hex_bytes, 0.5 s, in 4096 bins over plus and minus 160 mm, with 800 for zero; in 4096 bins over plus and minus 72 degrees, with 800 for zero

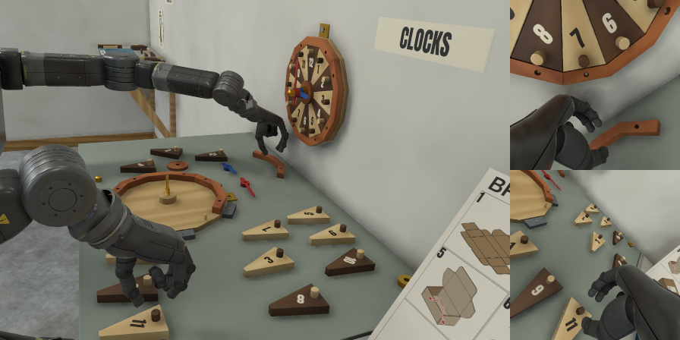R -120 389 463, 0 100 0, 83 0 56, 31, tips 15 24 124, 24 69 125, 7 69 125, -10 40 66, -22 39 59. L 72 403 1110, 15 99 7, -90 17 -41, 30, tips 15 -24 124, 24 -69 125, 6 -69 125, -10 -40 66, -21 -39 60. Base. Camera 455, 2 39 92, 100 -5 0

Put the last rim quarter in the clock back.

800800800800800800ACC8008008008008008008008008008008008008008008007FD7B585780C8037F1B07800800800800800800800800800800800800800800800800800800
